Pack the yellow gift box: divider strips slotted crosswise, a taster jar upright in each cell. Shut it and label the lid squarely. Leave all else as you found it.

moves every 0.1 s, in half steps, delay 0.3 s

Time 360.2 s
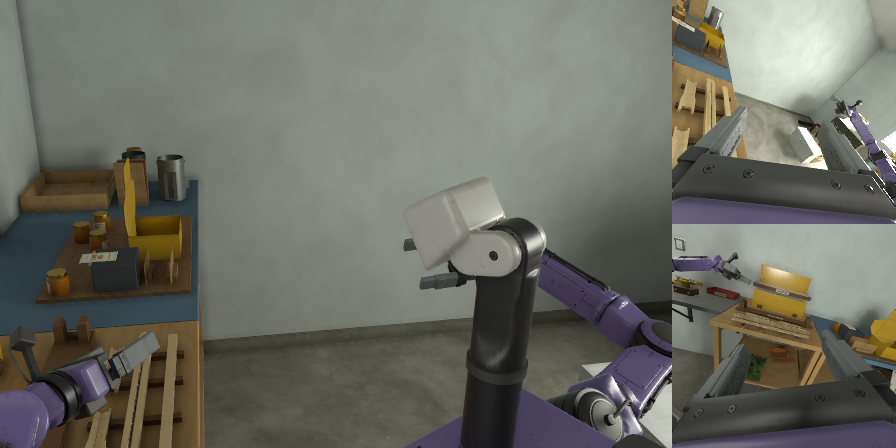C520 R538631537403507477476458587094e641649485 L421631452534507594586456473094e428649324

hold
R500496500 L500496500
R500484500e500484500 L500484500e500484500
R500466500e500466500 L500466500e500466500
R500448500e500450500 L500448500e500450500
R500434500e498440501 L500432500e499442503
R500434500e498440501 L500432500e498440501
R500434500e498440501 L500434500e498440501
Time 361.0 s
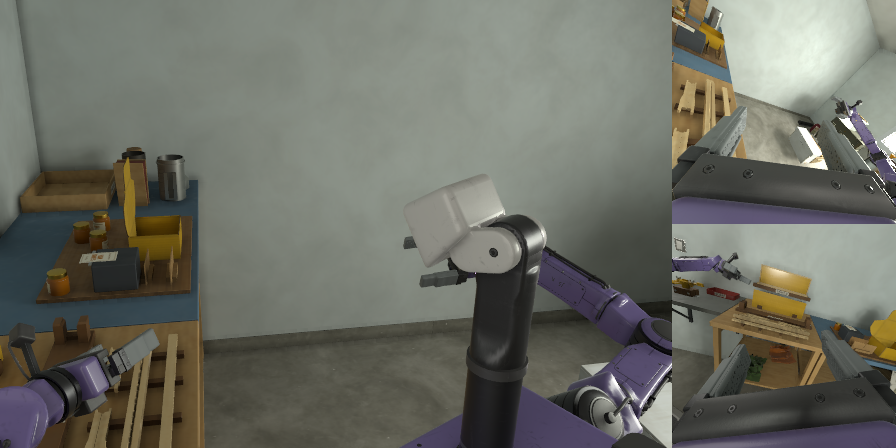C520 R538629537403507477476458587094e641647485 L421629453534507594586456473094e427647324

R500440500e500442500 L500440500e500442500
R500442500e500442500 L502444499e502442499
R500442500e500442500 L502442499e500442500
R500444500e500442500 L500444500e502442499
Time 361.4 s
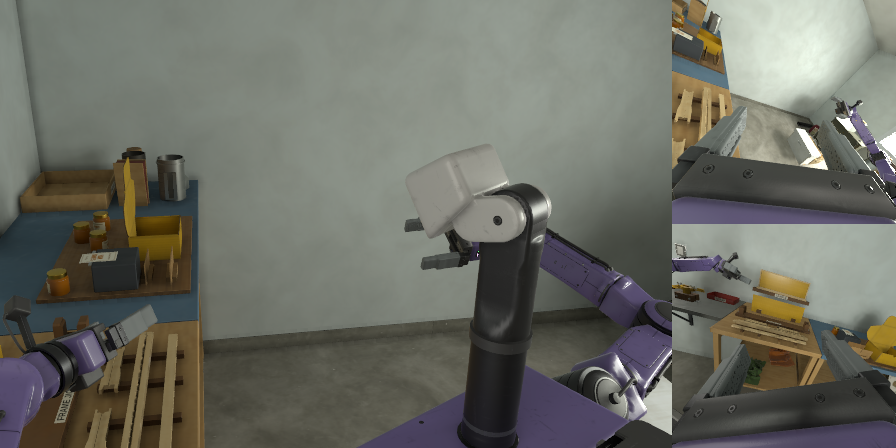C520 R538619537403507477476458587094e641638485 L421619453533507594586456473094e427638324

R502442499e502442499 L500442500e500442500
R502448499e502444499 L500450500e501444497
R500460500e503452498 L500462500e501452497
R500478500
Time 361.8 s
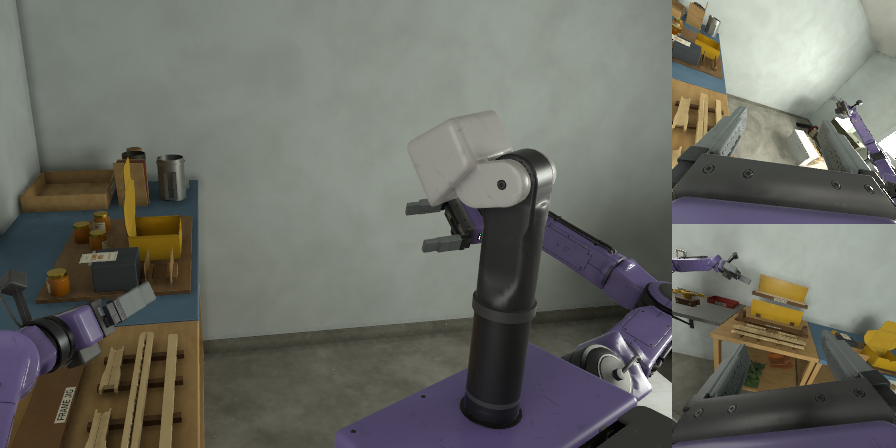C520 R538610537403507477476458587094e641629485 L421610452534507594586456473094e427630324

hold
hold
hold
hold
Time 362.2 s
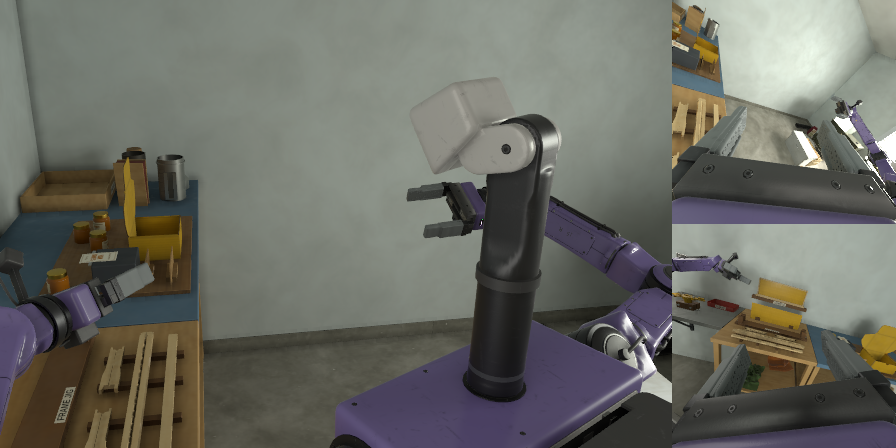C520 R539603537403507477476458587094e641622485 L421603452534507594586456473094e427622324

hold
B501500496
B503500486
B506500474
R502502503 B509500462
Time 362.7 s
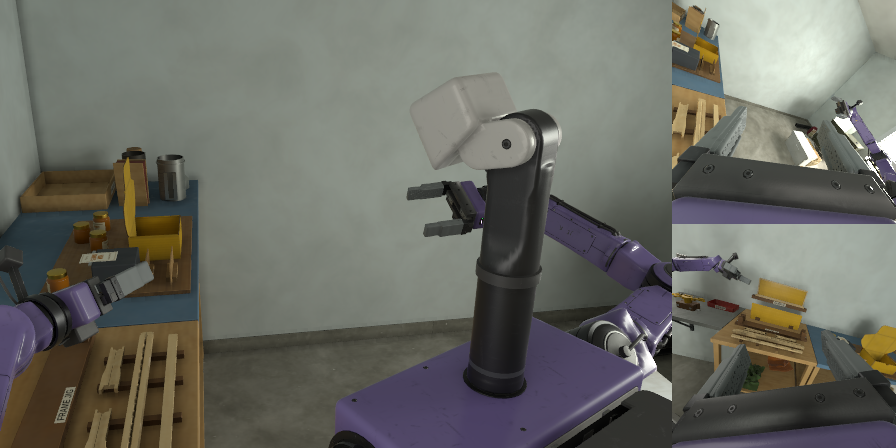C520 R539603537403507477476458587094e641621485 L421603453534507594586456473094e427621324

R504502502 B511500452
L502500503 B513499442
R504500500 B514499434
L504498502 B516499429
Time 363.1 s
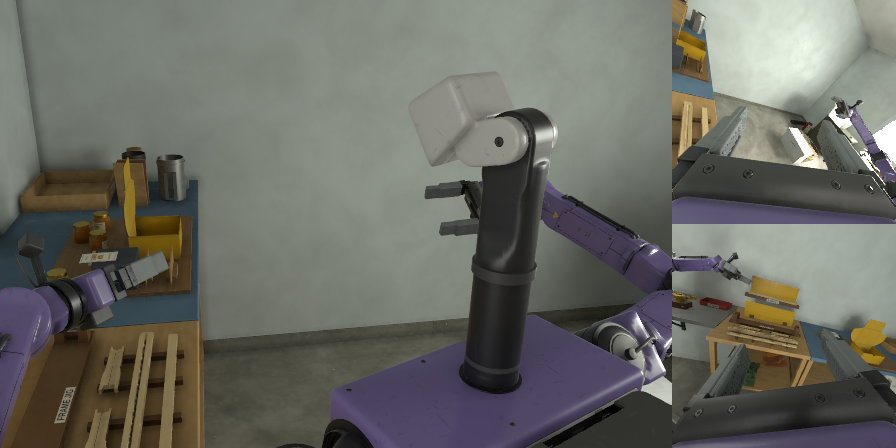C520 R547603539402507484482458589094e646621481 L424603462540507592584456467094e422621334

B517499425
B518499421
B519499419
B519499420
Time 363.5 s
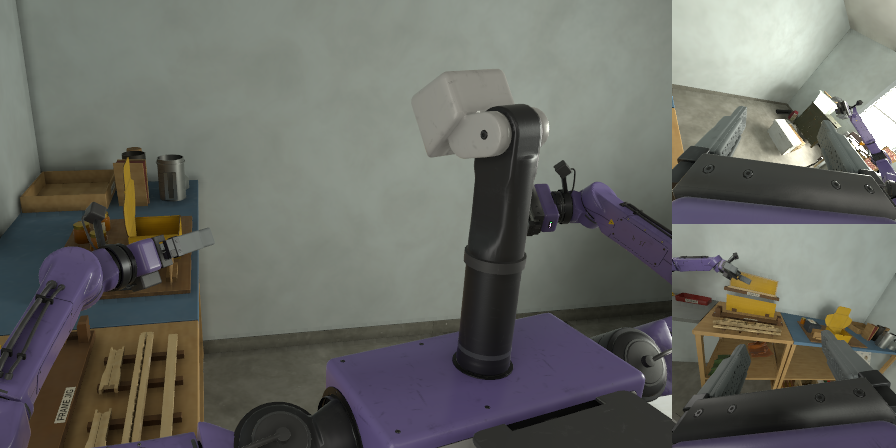C520 R577603542400507505501458591094e660621466 L440603493558507581575456450094e412621364

B518499422
B516499426
B515499432
B514499440
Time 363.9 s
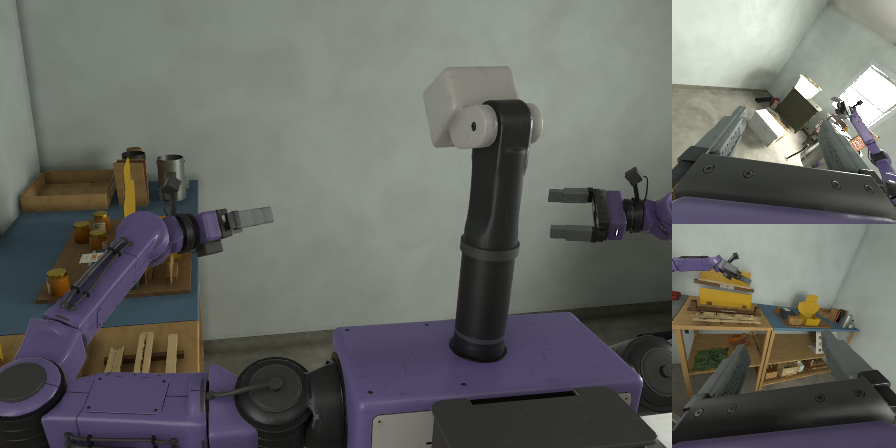C520 R605603539403507525520458588094e672621445 L461603520574507567563456436094e407621403

B512499449
L497500499 B509499459
R497498499 B507499470
R497498499 B504499482
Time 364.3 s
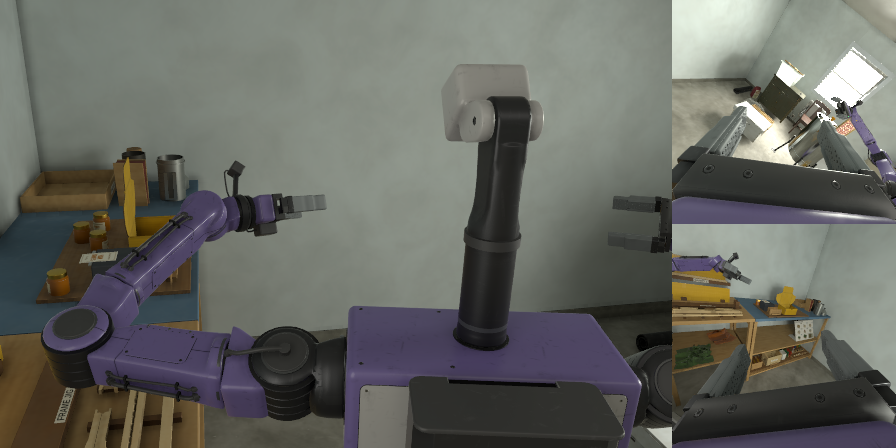C520 R634603529411507546539458582094e678621424 L490603542587507549547456423094e410621437

R496498500 L496500498 B502500493
L495500498 B503500499
B508500501
B514500501
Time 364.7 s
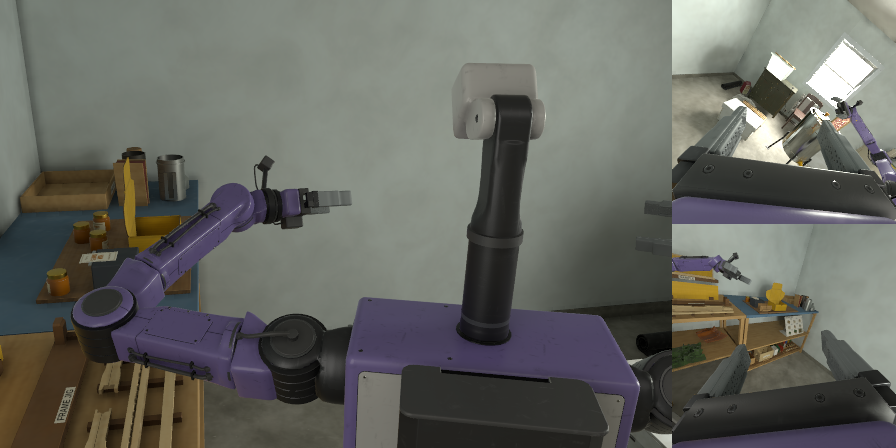C520 R644603524415507553545458579094e679621415 L501603548590507543541456420094e414621453

R501502506 B520500501
B526500500
B532500500
B537500501
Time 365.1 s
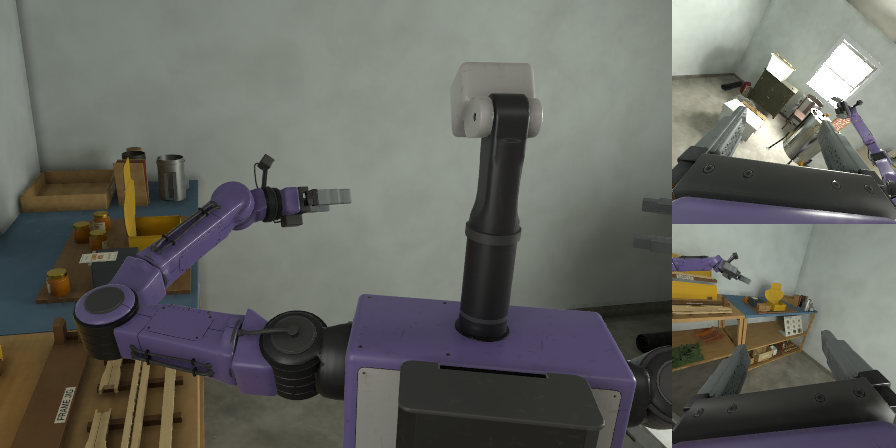C520 R644603527415507553545458578094e680621417 L501602552590507543541456420094e415621456

B541500501
B546500501
B551500500
B555500500
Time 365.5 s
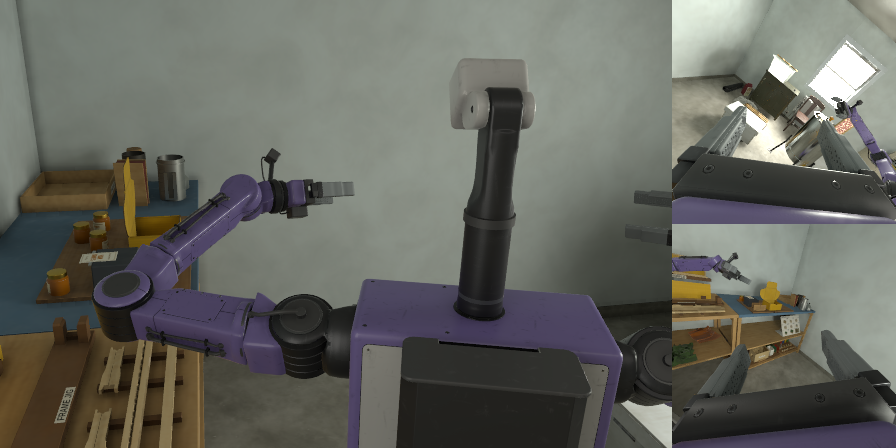C520 R646603542415507553545458578094e682621430 L503603566590507543541456420094e416621468

B559500500
B562500500
B565500500
B568500500
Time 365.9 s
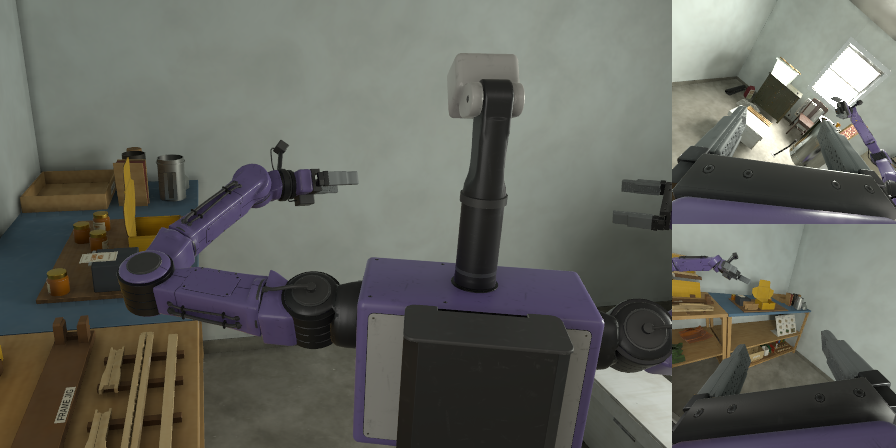C520 R649603563415507553545458578094e685621451 L506603588590507543541456420094e419621489

B571500500
B573500500
B575500500
B576499500
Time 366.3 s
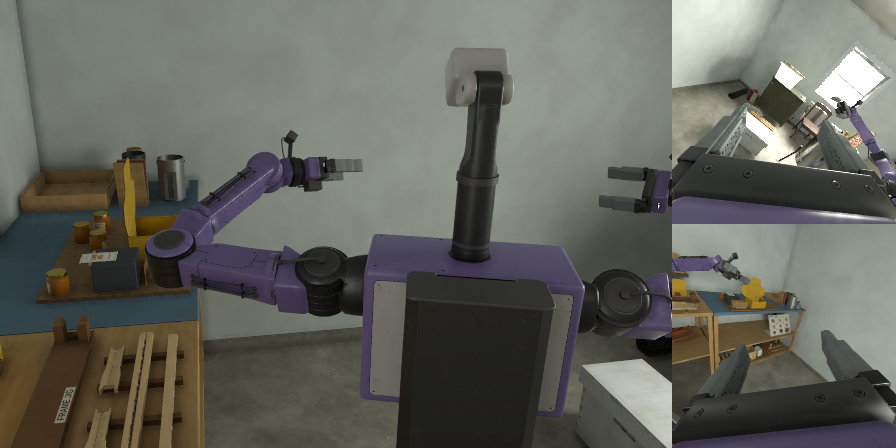C520 R653603591415507553545458578094e688621478 L510603615590507543541456420094e423621516

B576499500
B576500501
B576500502
B576500500
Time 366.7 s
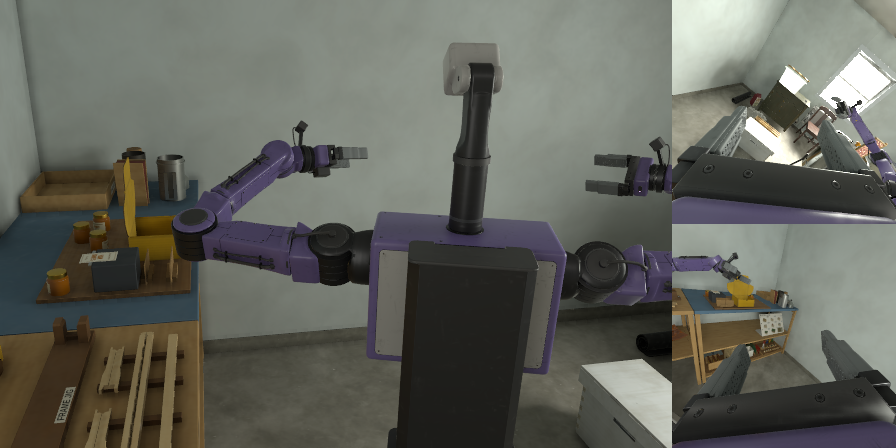C520 R658603623416507553546458578094e693621509 L515603647590507542541456420094e428621548

B574500499
B573500500
B571500500
B569500500
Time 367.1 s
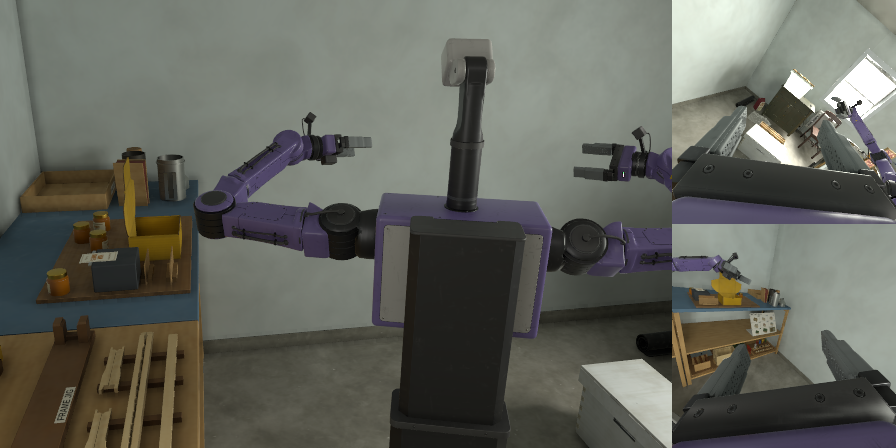C520 R662603655415507553545458578094e697621541 L519603679590507542541456420094e432621579

B565500500
B562500500
B559500500
B556500500
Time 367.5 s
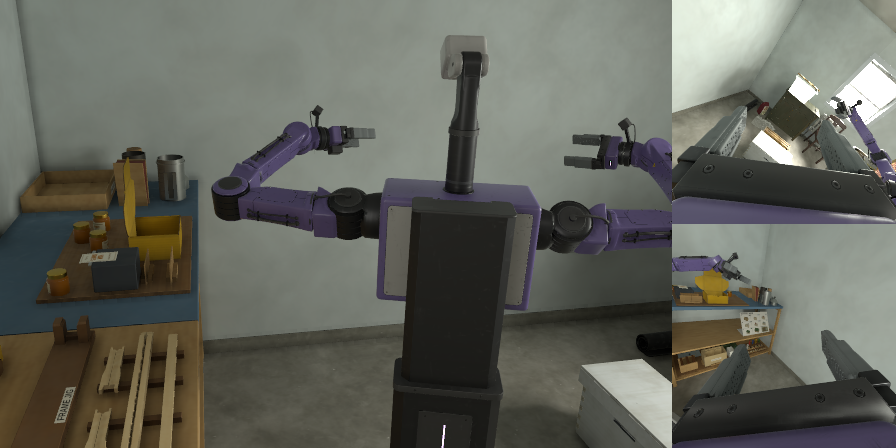C520 R667603684415507553545458578094e702621571 L524603709590507542541456420094e437621609

B551500500
B546500500
B541500500
B537500500
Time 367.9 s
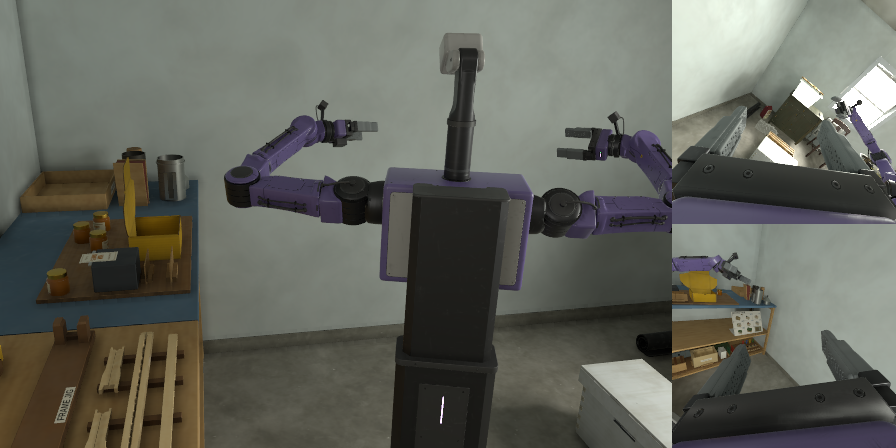C520 R670603709415507553545458578094e705621596 L527603733590507542541456420094e440621635

B532500500
B526500500
B520500500
B515500500
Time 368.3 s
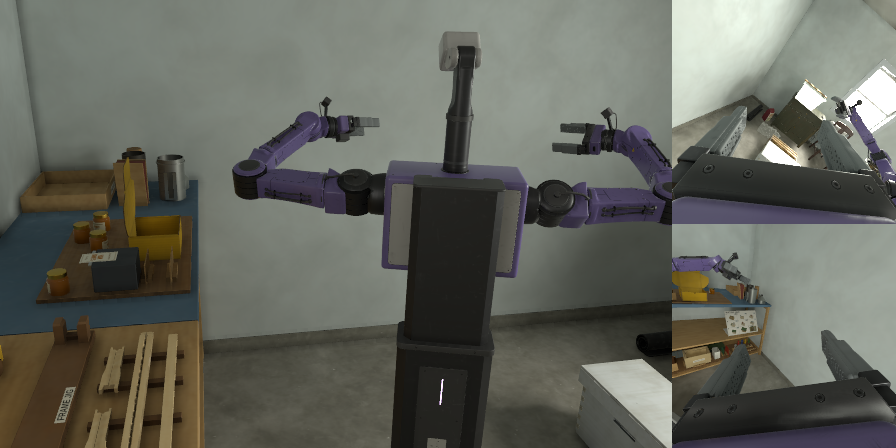C520 R673603725415507553545458578094e708621614 L530603750590507542541456420094e443621652

B509500500
hold
hold
hold
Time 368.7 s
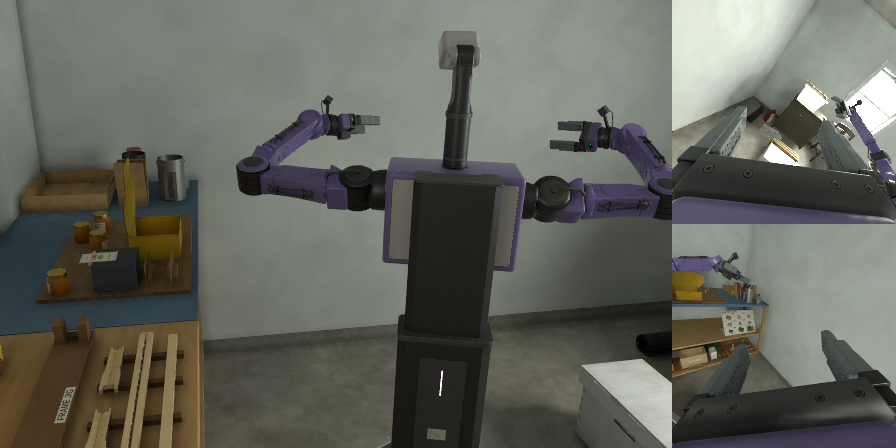C520 R674603734415507553545458578094e709621623 L531603758590507542541456420094e444621661

hold
hold
hold
hold
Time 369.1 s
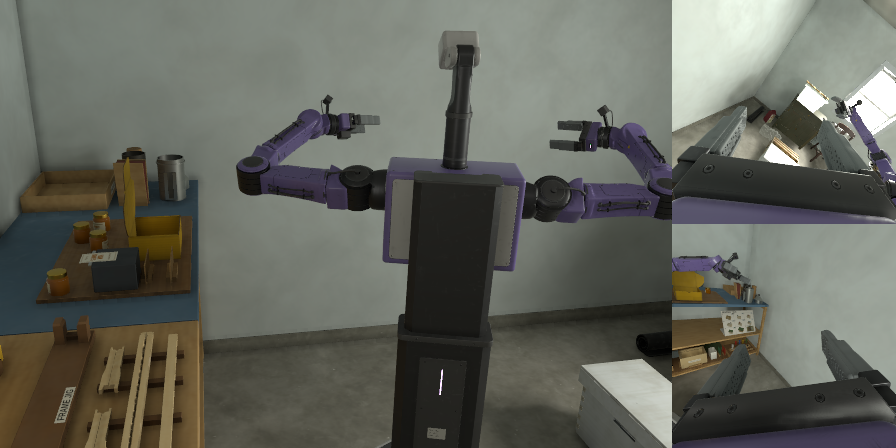C520 R674603733415507553545458578094e709621624 L531603757590507543541456420094e444621662

hold
hold
B502500503
B504500508
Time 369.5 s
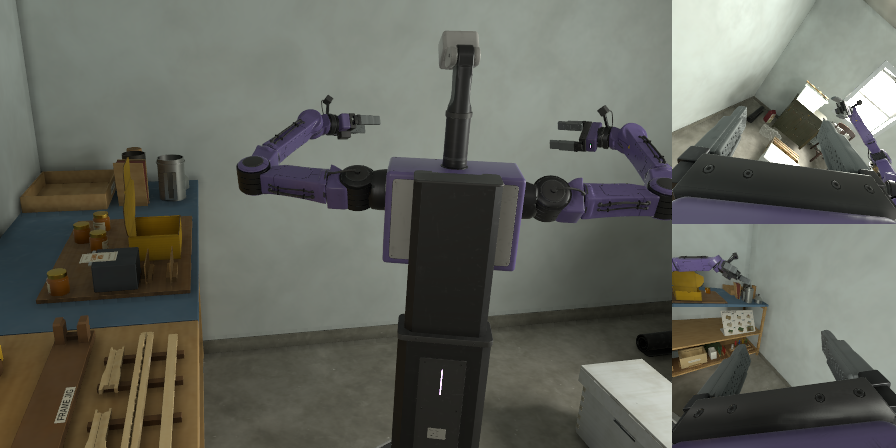C520 R674603734415507553545458578094e709621624 L531603758590507542541456420094e444621662

B508500515
B511500521
R498500504 B514500527
B516501532
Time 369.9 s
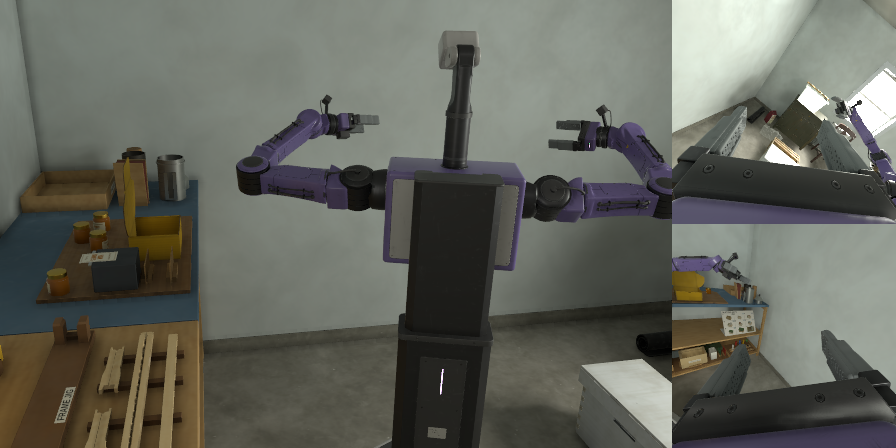C520 R673603735415507552545458579094e710621626 L530603758590507543542456420094e444621662

L497500499 B519501537
B522501541
B525501546
B527501552
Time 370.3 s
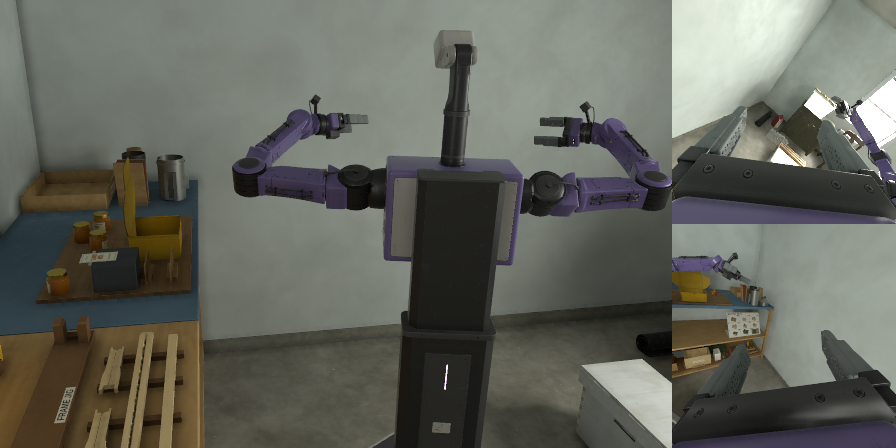C520 R663603750411507544538458582094e709621642 L518603760586507551549456424094e442621658

B530502556
R497500502 B532502560
B534502564
B536502567
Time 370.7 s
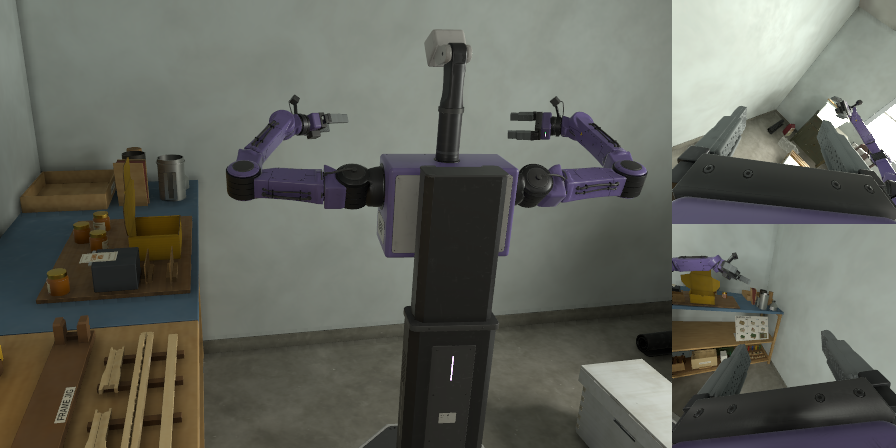C520 R647603769406507533528458586094e706621670 L502603761579507561557456431094e439621650

L497500499 B539503571
B540503575
B541503577
B543503579
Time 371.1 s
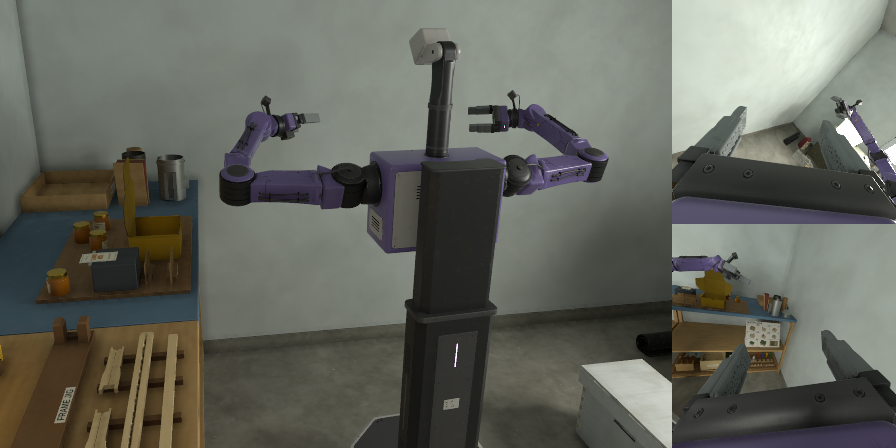C520 R614603797401507513509458590094e694621708 L474603759564507576571456444094e436621638

R498498497 B544504582
B545504584
B546504584
B547504585
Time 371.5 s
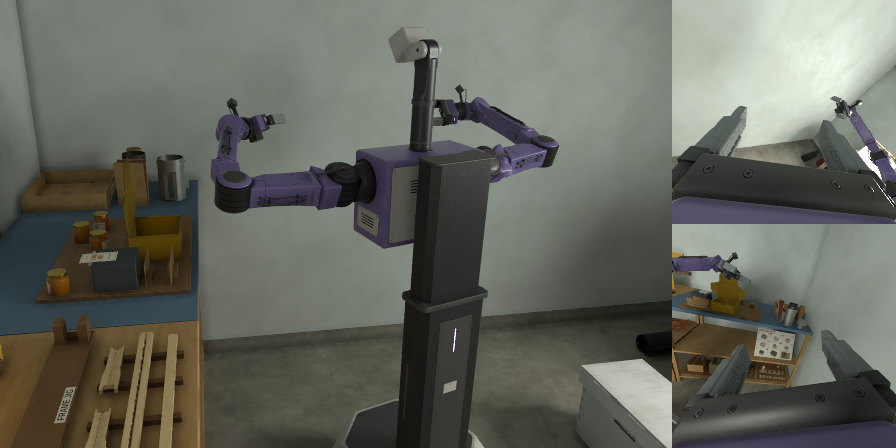C520 R578603818401507492490458590094e672621751 L448603752548507588580456460094e435621624

B547504587
B547504587
B547504587
B546505588
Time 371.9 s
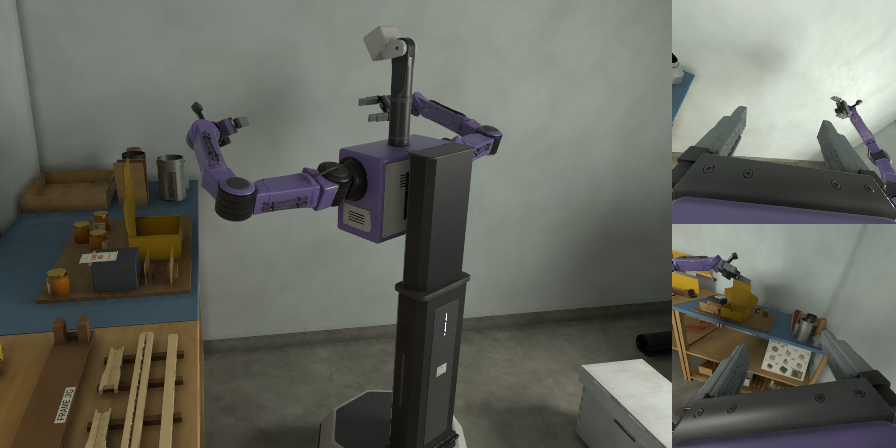C520 R521603833407507464465458584094e635621791 L416603733521507598589456484094e439621609

B546505587
L500500496 B546504584
B545504580
B544504581
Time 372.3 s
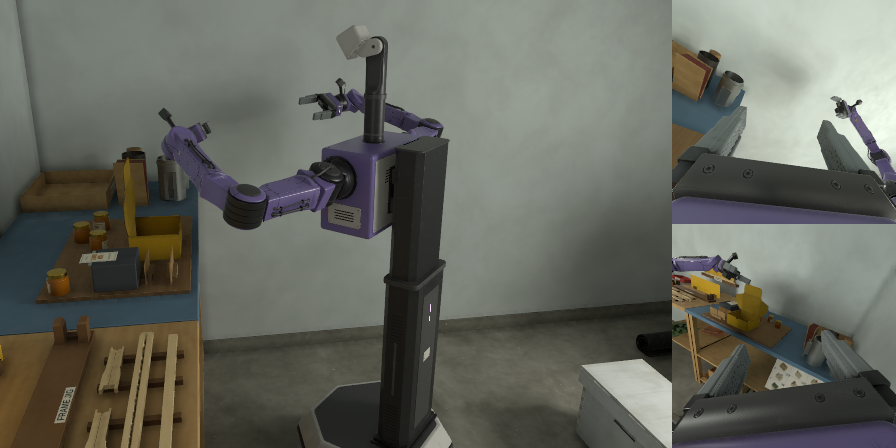C520 R467603832419507441444458571094e589621821 L392603708494507600590456508094e447621594

B543504580
L501500497 B541504577
B540504574
B538504570
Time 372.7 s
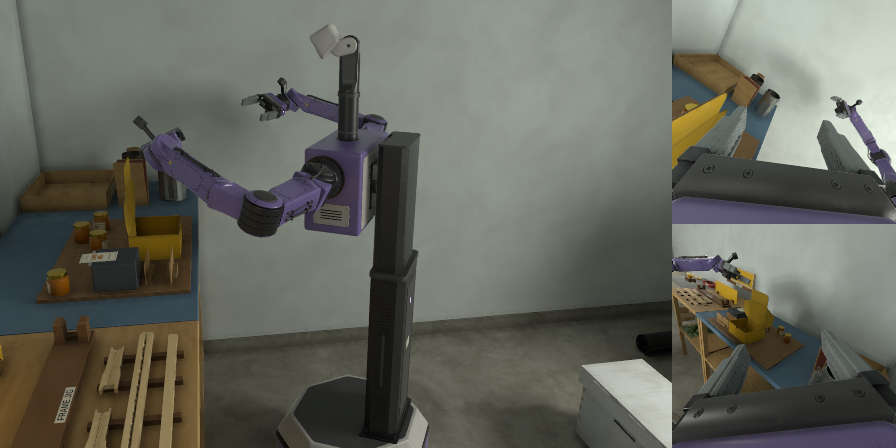C520 R418603818436507423428458556094e538621837 L375603680470507595585456530094e457621582

B536503565
B534503561
L503498501 B533503557
R503500501 B530503553
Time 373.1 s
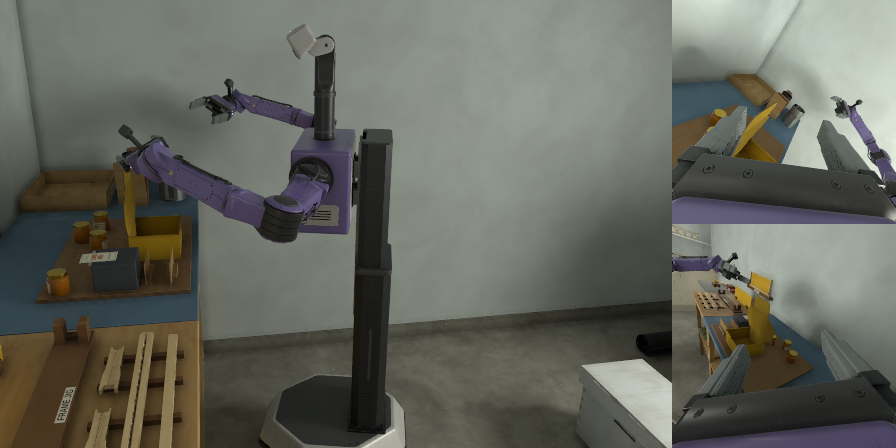C520 R378603795455507411418458538094e490621841 L367603650450507586576456548094e469621574

L500500500 B527502547
B525502541
R504498502 L502498503 B522502536
B519501532
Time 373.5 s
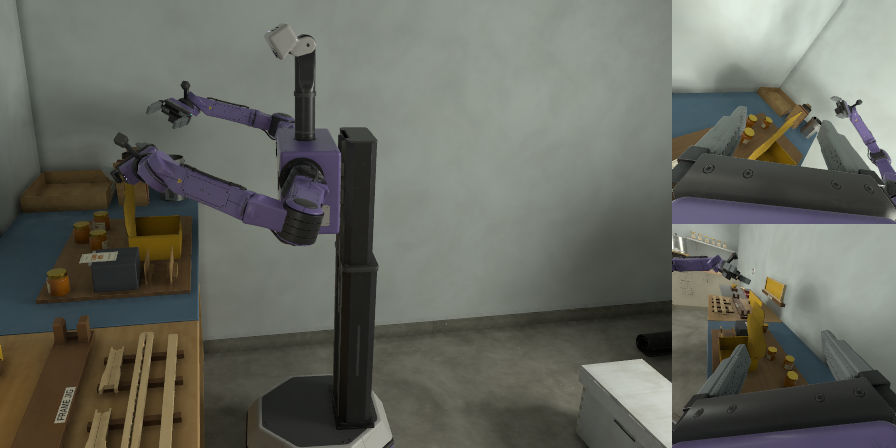C520 R350603771472507404412458523094e451621836 L366603627435507576566456561094e480621570

B517501527
B514501523
R501500502 B511501518
R503500505 L501498502 B508501513
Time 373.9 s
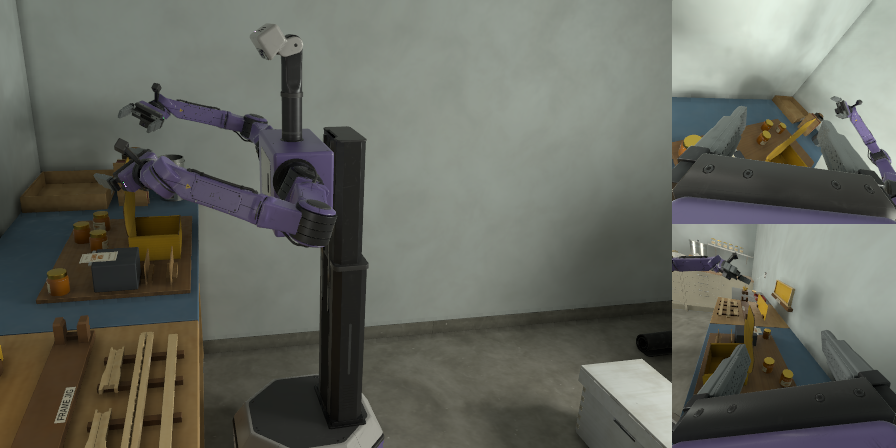C520 R335603753483507402410458512094e425621828 L367603612427507568559456568094e487621568

R503498505 L502498503 B505501510
hold
hold
hold
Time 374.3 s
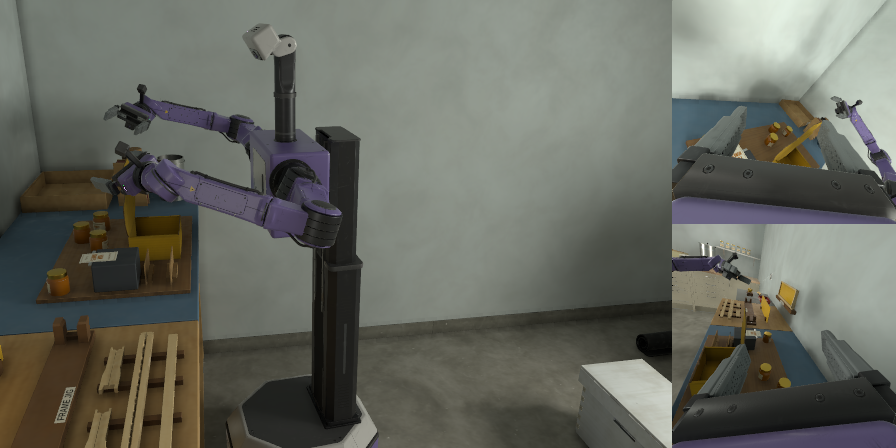C520 R328603744488507401410458508094e413621824 L367603605423507564555456571094e490621567

hold
hold
hold
hold
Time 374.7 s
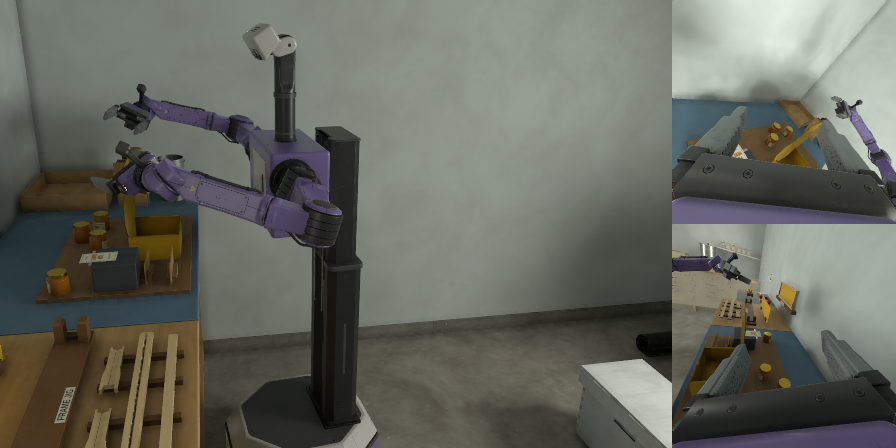C520 R328603745488507401410458508094e412621823 L367603605423507564555456571094e490621567

hold
L500496500501490511500 B500500500
L497496499501478522494
L494504506496466534500
